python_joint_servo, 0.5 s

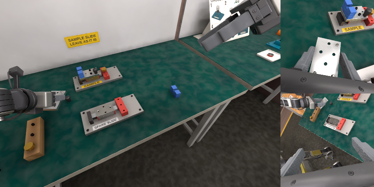R joints 64 60 -31 111 -60 89 -2, 387 -179 1152, 6 74 -67, 84 -40 -36, 110. L joints 95 71 -120 120 -150 44 75, 491 294 902, 71 -5 -70, -8 -100 0, 58. Torso joints 412. Base. Camera 120 -8 1285, 68 -7 -73, -10 -100 0
right.servo_j([1.122, 1.052, -0.536, 1.934, -1.050, 1.550, -0.033])
right.gripper.move(0.110)
left.servo_j([1.649, 1.242, -2.092, 2.098, -2.626, 0.767, 1.317])
left.gripper.move(0.058)
torso.move(0.412)
base.move(0.000, 0.000, 0.000)

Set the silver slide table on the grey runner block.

right.servo_j([1.123, 1.052, -0.536, 1.934, -1.049, 1.551, -0.033])
left.servo_j([1.767, 1.223, -2.198, 2.103, -2.045, 0.393, 0.384])
left.gripper.move(0.048)
